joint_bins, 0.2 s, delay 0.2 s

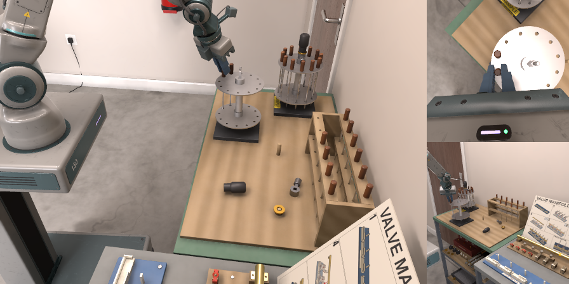R joints -32 22 -10 113 32 24 -48, 539 249 204, 30 30 -91, 71 -71 0, 11. Torso joints 541. Camera 554 -733 691, -4 79 -61, 100 5 0

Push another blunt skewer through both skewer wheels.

128 128 128 128 128 128 128 60 128
